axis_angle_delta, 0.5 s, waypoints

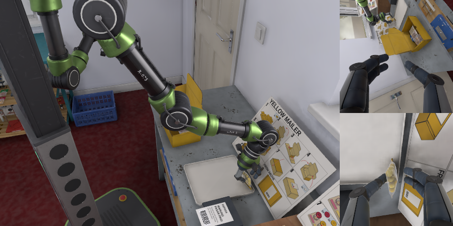R 465 -491 61, 18 -5 -98, 95 -24 19, 32, tips 0 -25 145, 12 24 147, -12 24 147. L 388 235 325, 36 -83 -42, -2 44 -90, 34, tips 0 26 145, 12 -25 147, -12 -25 147. Base. Camera -201 -859 977, 47 62 -63, 79 -62 -3

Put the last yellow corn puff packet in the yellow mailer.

right position: -0.7 0.2 -0.2; gripper: 1.8; thumb: 0.0 0.8 0.0; index: 0.0 -0.9 0.0; middle: 0.0 -0.8 0.0
left position: 0.0 0.0 0.0; gripper: 3.4; thumb: 0.0 0.0 0.0; index: 0.0 0.1 0.0; middle: 0.0 0.1 -0.1
base: 0.0 0.0 0.0
